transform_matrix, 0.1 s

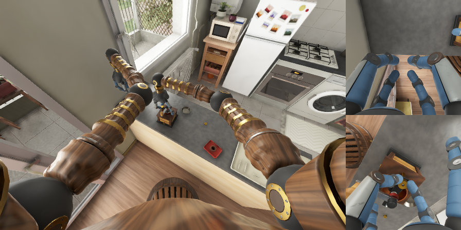R 744 66 1068, 0 0 -100, 76 -65 0, 10, tips 0 -15 177, 122 0 175, 9 14 176, -117 0 176. L 856 339 1171, 0 0 -100, 22 -98 0, 34, tips 0 27 178, 27 0 178, 0 -27 179, -27 0 179. Base. Camera 114 -1 1867, 56 -3 -83, -4 -100 0
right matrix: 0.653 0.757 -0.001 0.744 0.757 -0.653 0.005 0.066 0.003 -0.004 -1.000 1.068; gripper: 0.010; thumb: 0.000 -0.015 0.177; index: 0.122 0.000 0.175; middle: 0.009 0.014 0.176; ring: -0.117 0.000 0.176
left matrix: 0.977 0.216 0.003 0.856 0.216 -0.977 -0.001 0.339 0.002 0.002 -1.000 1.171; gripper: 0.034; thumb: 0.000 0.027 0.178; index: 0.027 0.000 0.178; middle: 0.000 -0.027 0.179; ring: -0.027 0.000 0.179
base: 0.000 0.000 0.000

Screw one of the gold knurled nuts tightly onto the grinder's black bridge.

right matrix: 0.832 0.555 -0.001 0.744 0.555 -0.832 0.004 0.064 0.001 -0.004 -1.000 1.069; gripper: 0.000; thumb: 0.001 0.015 0.155; index: 0.121 0.000 0.175; middle: -0.006 -0.028 0.140; ring: -0.116 0.000 0.177
left matrix: 0.976 0.216 0.002 0.856 0.216 -0.976 -0.001 0.339 0.002 0.001 -1.000 1.171; middle: 0.000 -0.028 0.179; ring: -0.028 0.000 0.179
